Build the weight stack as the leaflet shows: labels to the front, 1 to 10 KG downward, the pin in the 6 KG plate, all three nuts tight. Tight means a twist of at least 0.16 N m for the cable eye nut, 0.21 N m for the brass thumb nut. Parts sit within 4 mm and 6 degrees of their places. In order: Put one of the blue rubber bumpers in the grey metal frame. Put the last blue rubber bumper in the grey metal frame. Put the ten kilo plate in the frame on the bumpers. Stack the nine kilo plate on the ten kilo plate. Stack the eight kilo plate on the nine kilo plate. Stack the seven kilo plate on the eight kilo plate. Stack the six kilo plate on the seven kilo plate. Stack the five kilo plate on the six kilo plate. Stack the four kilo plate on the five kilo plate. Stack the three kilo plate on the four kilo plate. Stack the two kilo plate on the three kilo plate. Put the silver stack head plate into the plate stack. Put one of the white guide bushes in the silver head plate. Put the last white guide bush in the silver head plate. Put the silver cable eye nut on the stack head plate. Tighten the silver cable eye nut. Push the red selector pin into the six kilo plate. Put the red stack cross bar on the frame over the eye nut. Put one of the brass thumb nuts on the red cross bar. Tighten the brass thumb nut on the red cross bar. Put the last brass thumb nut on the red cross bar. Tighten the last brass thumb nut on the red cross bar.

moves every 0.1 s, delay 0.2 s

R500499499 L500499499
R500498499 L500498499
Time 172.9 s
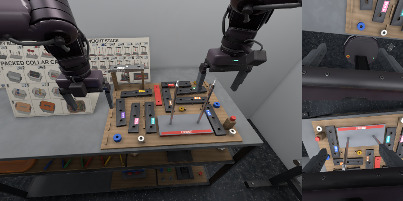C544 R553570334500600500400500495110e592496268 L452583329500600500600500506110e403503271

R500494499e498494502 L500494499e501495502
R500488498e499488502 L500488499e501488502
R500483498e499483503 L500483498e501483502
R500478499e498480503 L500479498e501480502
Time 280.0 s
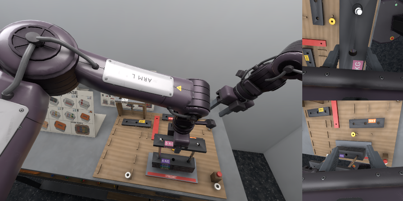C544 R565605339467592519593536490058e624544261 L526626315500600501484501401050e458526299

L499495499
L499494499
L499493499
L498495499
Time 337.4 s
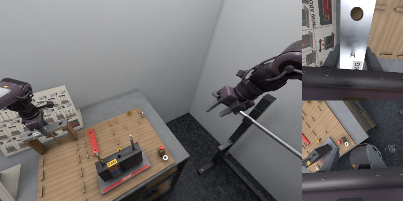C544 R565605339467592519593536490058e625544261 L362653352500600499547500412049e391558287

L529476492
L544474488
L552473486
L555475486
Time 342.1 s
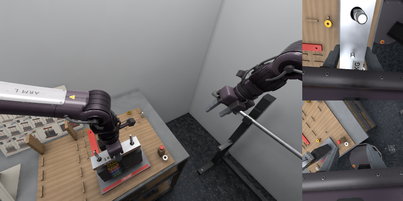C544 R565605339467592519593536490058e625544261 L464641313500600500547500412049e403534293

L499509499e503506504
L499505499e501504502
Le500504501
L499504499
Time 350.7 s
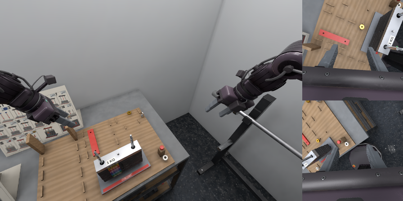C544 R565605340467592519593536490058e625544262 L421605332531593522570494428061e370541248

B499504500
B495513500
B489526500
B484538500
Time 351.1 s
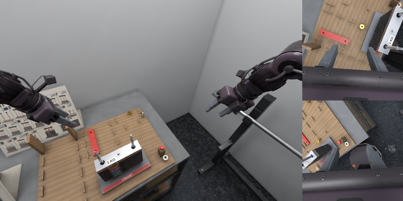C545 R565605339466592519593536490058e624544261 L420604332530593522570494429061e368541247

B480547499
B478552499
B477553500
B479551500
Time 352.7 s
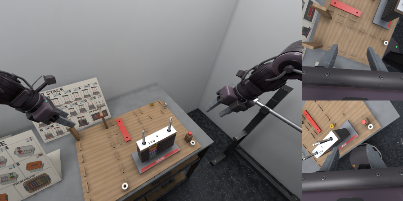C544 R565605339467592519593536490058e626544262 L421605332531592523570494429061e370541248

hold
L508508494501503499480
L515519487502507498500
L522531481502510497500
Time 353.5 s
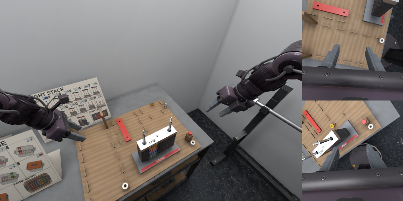C544 R565605340467592519593536490058e625544262 L434623322541589519553493415041e369548245

L534544473504515495500
Re499498502 L534545473503516495500e503513517
Re499498502 L534545473503516495500e505517522
L534546473504515495500e507516526
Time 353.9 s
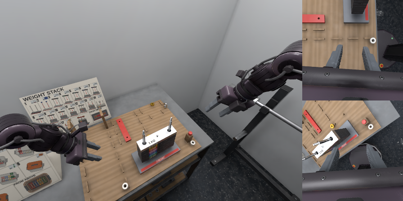C544 R565605340467592519593536490058e625544262 L449643310551585512531494405041e369553250

L533545473504515495500e510519529
L531542475504515496500e511524527
L529538477503513496500
L522529482502510497500
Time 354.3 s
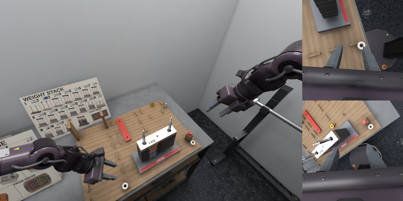C544 R565605340467592519593536490058e625544262 L464663298559581503508498400041e373562261

L514519488502506498500
L506509494501503499500
hold
L499499499
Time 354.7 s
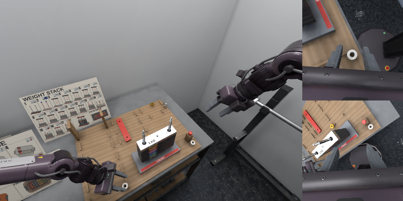C544 R565605340467592519593536490058e625544262 L471672293561579498497500400041e377568267

hold
L499501499
L498509499
L498516498
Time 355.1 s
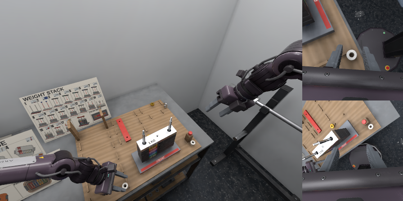C544 R565605340467592519593536490058e625544262 L471673293561579498497500400041e377568267

L498517498501500500500
L498515499
L498513499
L500510499500500499460
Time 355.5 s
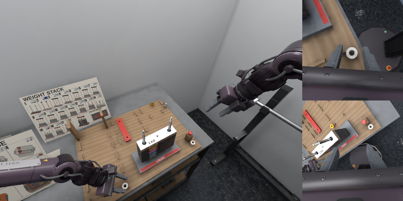C544 R565605340467592519593536490058e625544262 L470680293561579498497500400041e379572269

L500505499500500500460
L499501499500500500460
hold
L499499499500499500464
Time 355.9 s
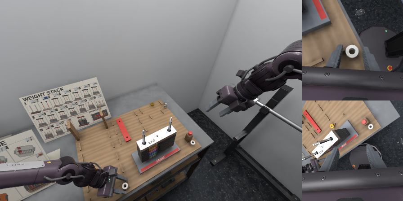C544 R565605340467592519593536490058e625544262 L470683293562579498497500400036e380574269

hold
L500498500
L501487501
L502474503500501500500e496486499
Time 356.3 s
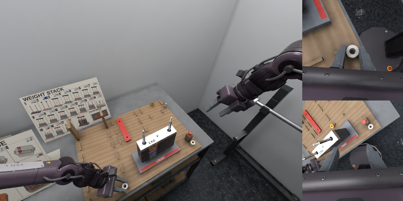C544 R565605340467592519593536490058e625544262 L470682293562579499497500400026e379573269

L507462509500503500500e497480503
L512452516500505500500e500480507
L515447520500506500500e502479510
L516445521500506500500e504479512
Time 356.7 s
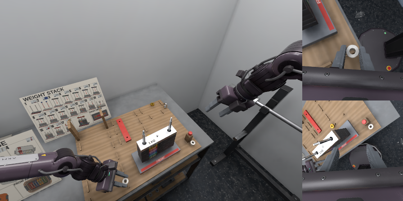C544 R565605340467592519593536490058e625544262 L472670296562579497495500400026e378568269

L516444521500506500500e507476516
L516444521500506500500
L516444522500506500500
L516444522499505500500
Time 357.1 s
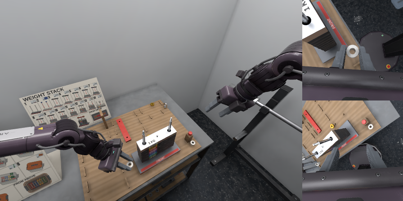C544 R565605340467592519593536490058e625544262 L480642307561579491485501401026e380556275

L516445522500505500500
L516446522500506499500e519474518
L516450523500506499500e522475519
L516459522500505500500
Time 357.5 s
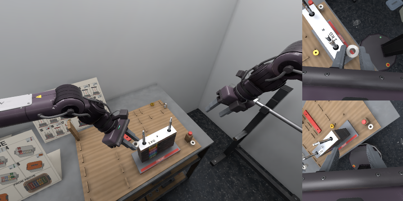C544 R565605339467592519593536490058e625544262 L488617317560579486476500403026e386545282

L512483516500503500500
L507504510
L502508504
L499503500
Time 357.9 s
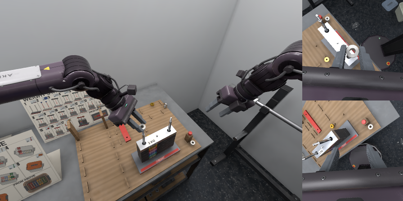C544 R565605339466592519593536490058e625544261 L493608325559579482471500404026e393541288

hold
hold
L499506499500501501500
L498512500
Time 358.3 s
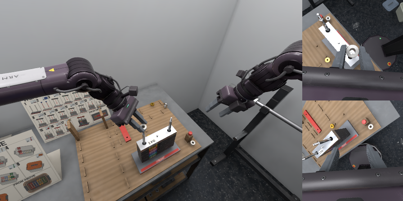C544 R565605339467592519593536490058e625544261 L493609325559579483472500404026e394541288

L498515500
L499515499501500500500
L499512498
L499508498
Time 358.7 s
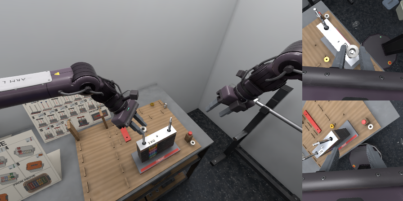C544 R565605339466592519593536490058e625544261 L493616326558579482471500404026e394543289

L499507498
L499510499
L499518499
L499527499
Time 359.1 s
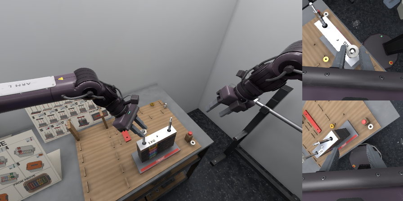C544 R565605339467592519593536490058e625544261 L493620326558579483471500404026e395545290

L499531499e506511506
L499530499
L499522498
L499514498
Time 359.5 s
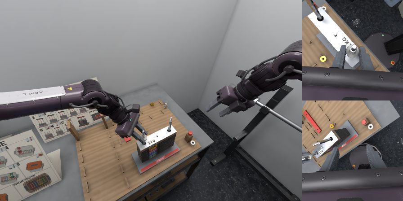C544 R565605339467592519593536490058e625544261 L493631326558579482471500404026e396549291

L499509499
L499508499
L499507499
L499506499
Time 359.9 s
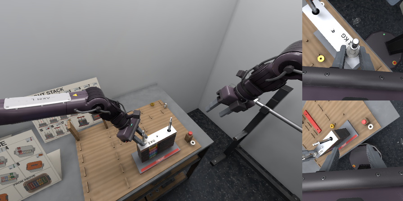C544 R565605339467592519593536490058e625544261 L493638326558579483471501404026e397553293

L499504499
hold
hold
L499499498
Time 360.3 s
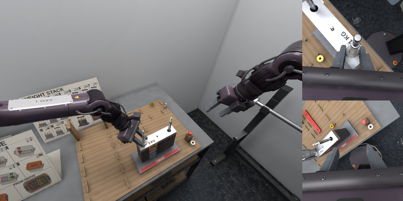C544 R565605339467592519593536490058e625544261 L493640326558579483471501404026e398554293

L499499498500500500510
hold
hold
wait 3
R499500499500501500484 L498498499
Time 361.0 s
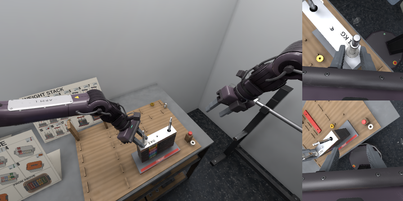C544 R565605339467592519593536490058e625544261 L493640325558579483471500404036e398554293

R498507499498507502500 L494490500
R498515500496513505500 L487481502
R497521500494518507500 L476475503501497502500
R497524501493522508500 L465472503502494503500
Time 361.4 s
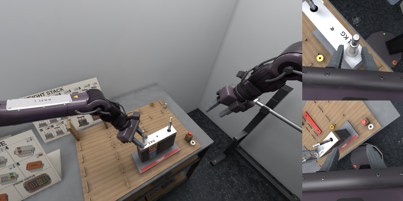C544 R565608339466592519591538482058e625545261 L492637326558579483471500404036e396552291

R497525501493523508500 L455474502503492505500e474482473
R497526501493523509500 L448477501504490506500e475482468
R497526502494523509500 L446478501504489506500
R498526502493523508500 L446479501504489507500
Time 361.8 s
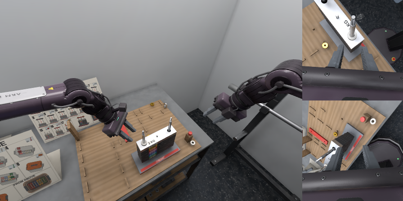C544 R564619341461590521574544450042e626549259 L475626328555583492481503402036e384545279

R498526502493523508500 L447479502504489507500
R498526502493523508500 L446479502504489507500
R498526502493522509500 L446478502504489507500
R498526502493522509500 L447478502504489507500
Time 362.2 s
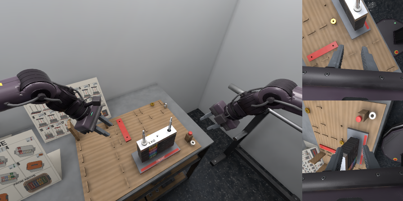C544 R564629342458587526549546426042e627551259 L454618329548588505496508400036e376543266

R499526502493523509500 L451481501503490507500
R499526502493522509500 L457483501503491506500e495500482
R499526502492522510500 L467487501502493505500e497498488
R499526502492522510500 L478491501501496503500
